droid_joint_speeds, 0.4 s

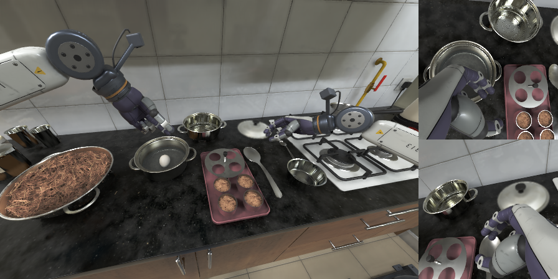R joints 55 89 -46 113 -71 44 -130, 516 -315 996, 9 78 -62, 98 -20 -10, 31, tips 15 24 124, 24 69 125, 6 70 125, -10 40 66, -21 39 59. L joints 112 41 -83 104 -71 78 -79, 482 40 1086, -33 -66 -68, -80 -19 57, 43, tips 15 -17 125, 24 -74 126, 6 -76 125, -10 -40 66, -21 -39 60. Torso joints 574. Base. Head -10 37. Camera 136 -15 1299, 79 -14 -60, -17 -98 0

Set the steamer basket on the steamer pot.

[-0.11, -0.18, -0.03, -0.15, 0.49, -0.56, 0.35, 0.67, 0.000, 0.000, 0.000, 0.000, 0.000, 0.000, 0.000, 0.000, 0.000, 0.000, 0.000, 0.000, 0.002, 0.003, 0.000, -0.32, 0.37, 0.14, 0.00, 0.36, -0.50, 0.28, 0.67, 0.000, -0.006, -0.002, 0.000, 0.005, -0.002, 0.000, 0.002, -0.002, 0.000, 0.000, 0.000, 0.000, 0.000, 0.000, -0.004, 0.000, 0.000, 0.000, 0.00, 0.00]
